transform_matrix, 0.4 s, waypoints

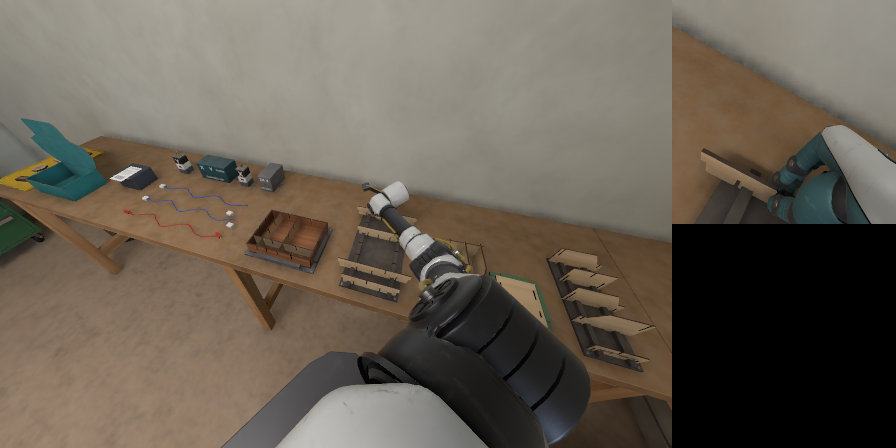R 458 -657 41, 18 10 -98, 51 -86 0, 0, tips 15 38 125, 24 52 126, 7 53 124, -10 40 63, -21 39 56. Base. Head -42 46. Camera 51 -60 704, 52 -45 -73, -66 -75 0
matrix: 0.843 0.508 0.176 0.458 0.497 -0.861 0.105 -0.657 0.205 -0.001 -0.979 0.041; gripper: 0.000; thumb: 0.015 0.038 0.125; index: 0.024 0.052 0.126; middle: 0.007 0.053 0.124; ring: -0.010 0.040 0.063; little: -0.021 0.039 0.056
base: 0.000 0.000 0.000
head: -0.725 0.808

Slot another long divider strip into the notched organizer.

matrix: 0.849 0.507 0.152 0.459 0.498 -0.862 0.094 -0.656 0.179 -0.004 -0.984 0.084; thumb: 0.017 0.058 0.118; index: 0.022 0.045 0.123; middle: 0.006 0.049 0.122; ring: -0.010 0.040 0.058; little: -0.021 0.040 0.053
head: -0.724 0.808
